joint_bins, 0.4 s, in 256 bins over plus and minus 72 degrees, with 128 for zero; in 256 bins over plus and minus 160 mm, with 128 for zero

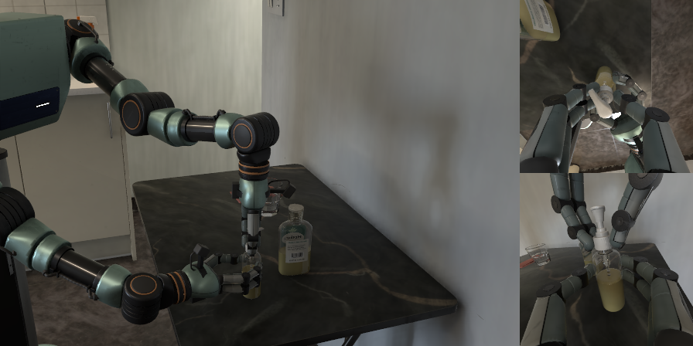R joints 29 -9 45 89 -56 -11, 657 62 846, 46 88 -5, 88 -47 -9, 33, tips 0 -23 145, 12 26 146, -12 29 146. L joints 61 -16 37 -6 -99 133, 663 65 894, -1 -4 -100, 49 -87 3, 17, tips 0 17 146, 12 -17 147, -12 -17 147. Torso joints 682. Camera 1106 -795 1427, -41 83 -36, 90 45 1

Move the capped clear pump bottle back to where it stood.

128 128 128 128 128 128 37 128 128 128 128 128 128 128 128 128 128 128 128 128 128 128 0 128 110 119 128 140 122 128 139 123 128
